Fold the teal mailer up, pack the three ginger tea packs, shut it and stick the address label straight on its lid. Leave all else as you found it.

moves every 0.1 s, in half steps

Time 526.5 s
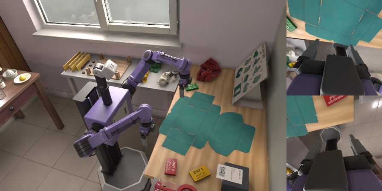C541 R477757442500600500459500409094e404710401 L540747526500600500460500409094e488712588

hold
R500496500 L500496500
R500488500e500490500 L500488500e500490500
R500478500e500476500 L500478500e500478500
R500464500e500462500 L500464500e501462501
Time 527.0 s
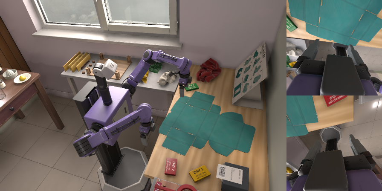C541 R477755442500600500459500409094e404708401 L540745526500600500460500409094e488710588

R500454500e500454500 L500454500e500454500
R500442500e499448501 L500442500e497446497
R500440500e500446503 L500438500e497444497
R500440500e499446501 L500440500e497444497
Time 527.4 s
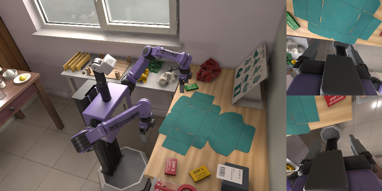C541 R477745442500600500459500409094e404699402 L541736526500600500460500408094e487701588

R499444501e500448500 L497446500e500448500
R499448501e500450500 L499448501e500450500
R500452500e500450500 L500452500e500452500
R499452499e500450500 L500450500e500450500
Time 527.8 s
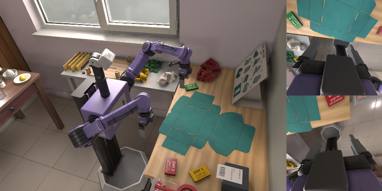C541 R477736442500600500459500409094e404690402 L540726526500600500460500408094e487692588

R500448500e500448500 L500450500e500448500
R500446500e500448500 L500446500e500448500
R500450500e500450500 L500450500e500450500
R500452500e500450500 L500450500e500450500
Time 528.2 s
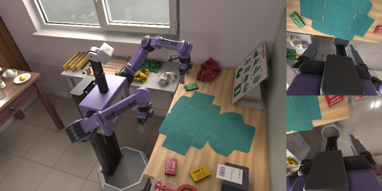C541 R477726442500600500459500409094e404681402 L540717526500600500460500408094e487683588

R500452500e500450500 L500452500e500450500
R500450500e500450500 L500450500e500450500
R500450500e500452500 L499452499e500452500
R500452500e500452500 L499452499e500452500
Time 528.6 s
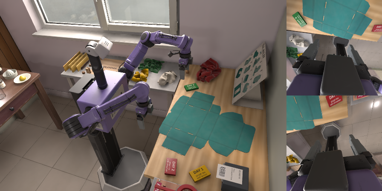C541 R477718442500600500459500409094e404672402 L540708526500600500460500408094e487674588

R500454500e500452500 L500454500e501452501
R500452500e500450500 L500450500e500450500
R500450500e499450499 L500452500e501450501
R500454500e500450497 L500454500e500450503
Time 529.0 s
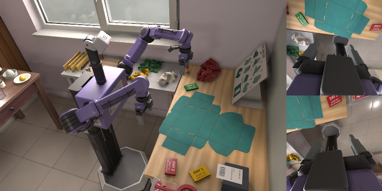C541 R477709442500600500459500409094e404663402 L540700526500600500460500409094e487665588

R497462500e500454494 L499462501e503456506
R499476499e500468497 L499474501e503468506
R500486500
hold
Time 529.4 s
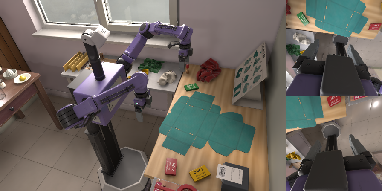C541 R477704442500600500459500409094e404657401 L540695526500600500460500408094e488659589

hold
hold
hold
hold
L500498500 B500500502
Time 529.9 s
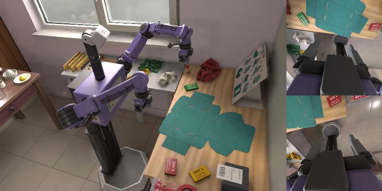C541 R477704442500600500459500409094e404657401 L540695526500600500460500409094e488659589

R500500500 B500500507
B501500515
B501500524
B501500532
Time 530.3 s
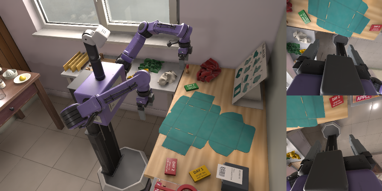C541 R480704445500600500464500407094e408657401 L540694532500600500464500407094e485659591

L501500504 B501500540
B502500548
R500498503 B503500555
B503500561
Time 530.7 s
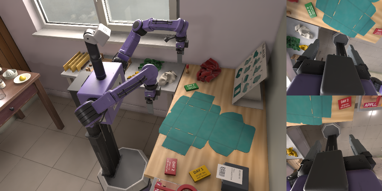C541 R490704457500600500477500403094e423657403 L537694551500600500477500403094e475659601

B503500567
L500500503 B503500572
R499500501 B503500577
B503500581
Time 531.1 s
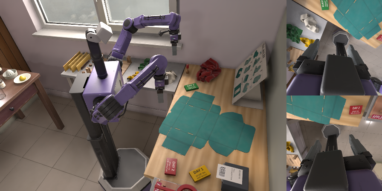C541 R501704476500600500497500400094e445657410 L528695578500600500497500400094e458659614

R499500501 B504500585
B504500588
B504500590
B504500591
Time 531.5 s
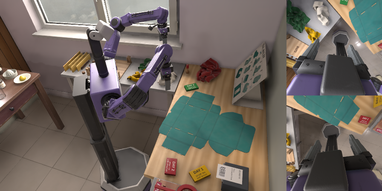C541 R509704501500600500521500402094e471657423 L510695607500600500522500402094e434659625

R499498501 L497498500 B504500591
B504500591
B504500590
B504500588
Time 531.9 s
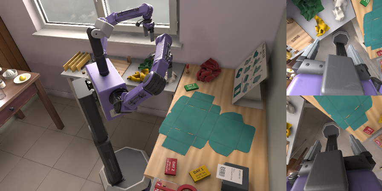C541 R510704529500600500545500411094e493657444 L485694631500600500545500411094e406659629

B504500585
B503500581
B503500576
B503500571
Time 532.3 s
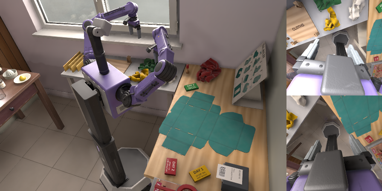C541 R506704552500600500564500423094e508657466 L458694647500600500564500423094e381659627

B503500566
R500500497 L501500499 B503500560
B503500553
B503500545
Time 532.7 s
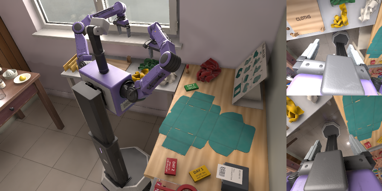C541 R499704568500600500575500434094e515657485 L437694654500600500575500434094e364659622

R501500499 B502500538
B501500530
L503498497 B501500522
R502500496 B500500514
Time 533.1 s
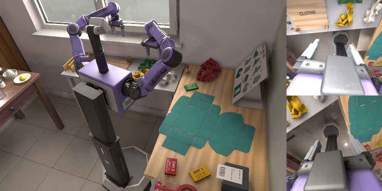C541 R495704576500600500580500440094e518657495 L426694656500600500580500441094e354659619

B502500506
B510500501
L503500500 B524500499
B540500500
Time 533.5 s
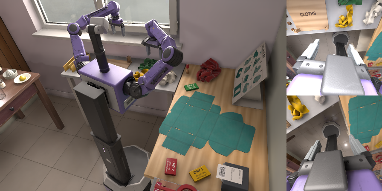C541 R497703579500600501580500441094e521657499 L429693659501600501581500441094e356659621

B552500501
B559500501
B560500501
B556500501
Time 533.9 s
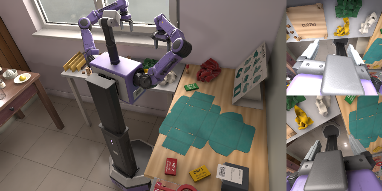C541 R513704600500600500581500441094e534657517 L444695681500600500581500441094e369659639

R496496493 B545500501
B530500501
B514500500
B503500496
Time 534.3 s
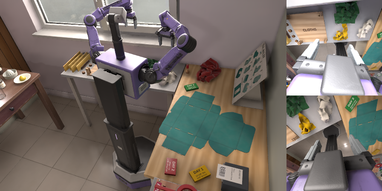C541 R519704609500600500581500441094e542657528 L450695690500600500581500441094e377659650

B499500488
B500500478
L504500499 B501500468
R508504503 B502500460
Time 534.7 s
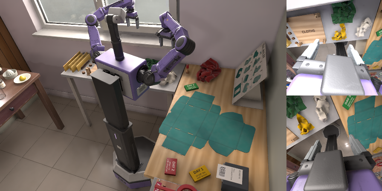C541 R521704602500600500577500436094e541657523 L458694687500600500577500436094e382659652

B502500453
B503500446
B503500440
L499498496 B503500433
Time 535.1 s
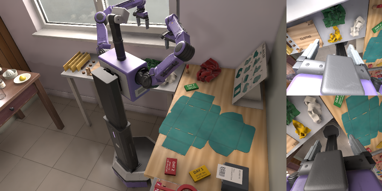C541 R530704589500600500566500425094e537657508 L480694682500600500566500425094e399659659

R501500499 B503500428
L504500499 B503500422
R503500497 B504500418
B504500415
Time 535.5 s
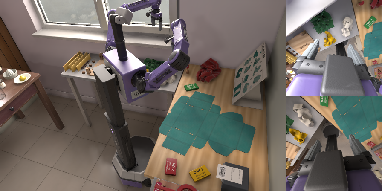C541 R538704567500600500548500412094e527657487 L509695669500600500548500412094e424659664

B504500413
B504500411
B504500409
B504500409
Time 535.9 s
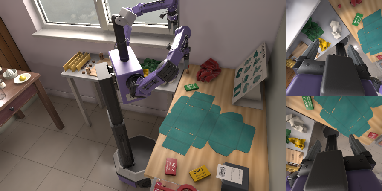C541 R540704541500600500525500403094e510657466 L537694647500600500525500403094e454658663

B504500411
B504500413
B504500415
B504500418
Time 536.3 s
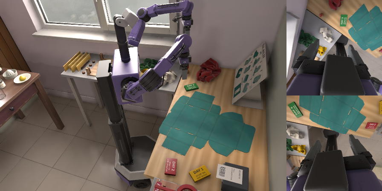C541 R536704516500600500501500400094e489657451 L559694619500600500501500400094e482658656

B503500423
B503500429
B503500435
B503500441
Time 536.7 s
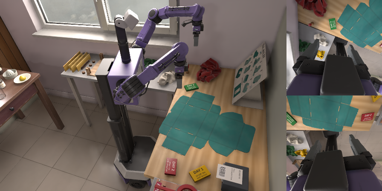C541 R528704497500600500482500402094e469657442 L571694594500600500482500402094e503658644

R500500503 B502500448
L500500503 B502500456
B502500465
B502500473
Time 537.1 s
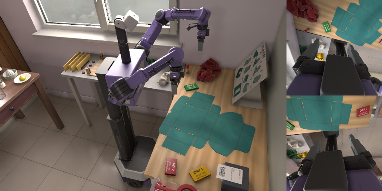C541 R522704487500600500470500405094e455657439 L576694578500600500470500404094e516659635

L500500503 B501500481
R501500501 L500500503 B501500490
R503500503 L498500504
hold
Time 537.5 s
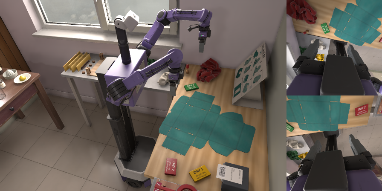C541 R521704485500600500468500405094e452657438 L577694574500600500468500405094e519659632

hold
hold
hold
hold
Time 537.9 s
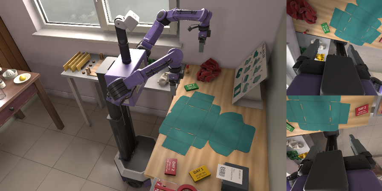C541 R521704485500600500468500405094e452657438 L577694575500600500468500405094e519659632

L501502499
L506514500500502500500
L513532499501504501500e518518502
L521556496503508503500e531534504
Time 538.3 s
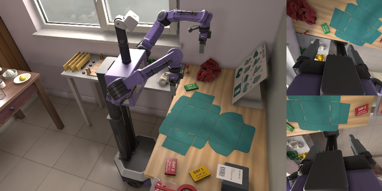C541 R521704485500600500468500405094e452657438 L578698574500600500467500406094e520660632

L531580495504512502500e545550504
L537602496504514502500e549564509
L540618501504514502500e552576512
L539630507503514500500e550588516
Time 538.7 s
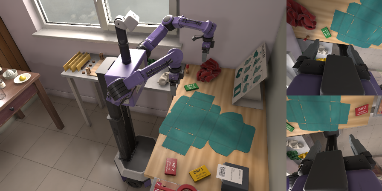C541 R521704485500600500468500405094e452657438 L585716574498600503459502409094e528670633

L538638511503514500500e543594520
L536640518501512499500e536600524
L532638525502510496500e526602528
L527630532502508496500e515596530
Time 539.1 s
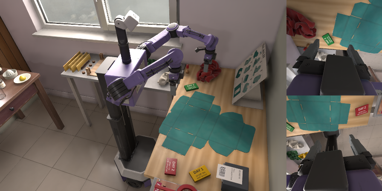C541 R521704485500600500468500405094e452657438 L591741577499600505452504412094e535687637

L521618538502508493500e505588531
L516602540503506494500e498576530
L510584537504504493500e495560524
L507564531503502494500e492546521
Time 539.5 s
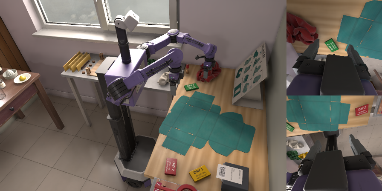C541 R521704485500600500468500405094e452657438 L594759584503600507450507414094e536701642

L506542521e492530515
L504522513500500497500
hold
hold
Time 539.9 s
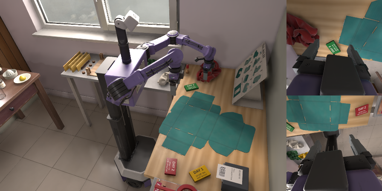C541 R521704485500600500468500405094e452657438 L595763587505600507449509414094e535705644

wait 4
R506502497499502499500
R513506493497504494500
R526510487496508487500
R537514481495512483500
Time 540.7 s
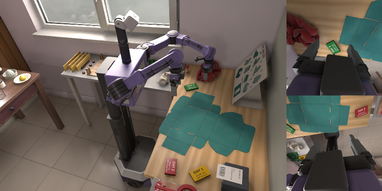C541 R523705484503600499466500406094e452657438 L595763587505600507450509414094e535705644

R549518476495518477500
R560520471494520473500e510518485
R570522470494524464500e511522482
R582522467496524460500e512526481
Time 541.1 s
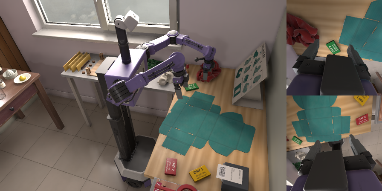C541 R534708479518598494455503411094e454660436 L595763587505600507450509414094e535705644

R587520468497526453500e509526481
R594516469502526449500
R599510474508526444500
R603504481513524441500
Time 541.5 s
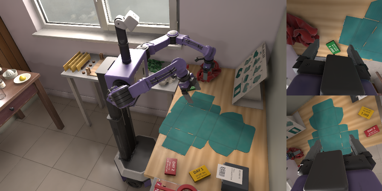C541 R550711474545589489444519419094e456665433 L595763586505600507449509414094e535705644

R599500489521520437500
R595494502526514437500
R587488517533508436500
R577478532542500436500e505546473
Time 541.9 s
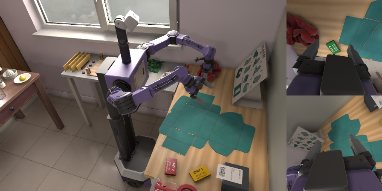C541 R567711474573568495449550430094e458672428 L595763586505600507449509414094e535705644

R563468547549488438500e501546475
R546454564553476440500e495546474
R524440579553462442500e492548474
R497430590551450449500e490550474
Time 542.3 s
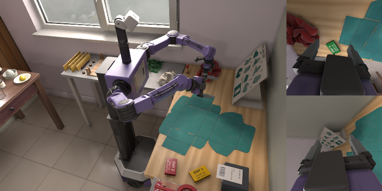C541 R577704484592535520480583448094e458679424 L595763586505600507449509414094e535705644

R468434598547440459500e487546477
R441450596539432472500e485546478
R417476593529428484500e480542478
R398504584517424498500e481544480
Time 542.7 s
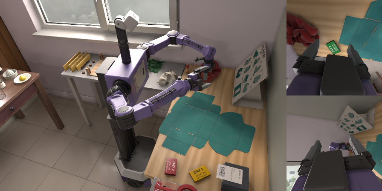C541 R569694500580507559514594470094e456687420 L595763587505600507450508414094e535705644

R384536570505426512500e478542482
R377568549491428522500e477540484
R376596528479436533500e475538485
R381618504466444540500e478532488
